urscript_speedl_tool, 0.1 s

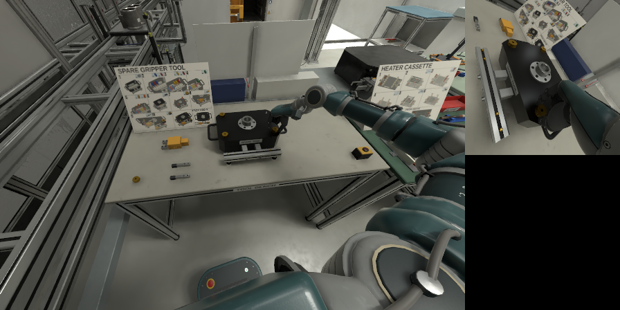R 184 466 503, -2 100 -1, -74 -1 67, 6, tips 4 31 124, 24 61 126, 7 45 70, -10 42 62, -22 40 56. Base. Head -17 52. Camera 1421, 0 79 61, 100 0 0

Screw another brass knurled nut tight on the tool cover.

speedl(in_tool([0.000, 0.000, 0.000, 0.00, 0.00, 0.00]), a=5)
rq_move(255)
set_thumb([0.000, 0.000, 0.000])
set_index([-0.013, -0.001, 0.000])
set_middle([0.000, 0.000, 0.000])
set_ring([0.000, 0.000, 0.000])
set_little([0.000, 0.000, 0.000])
set_base([0.000, 0.000, 0.00])
set_head([0.00, 0.00])
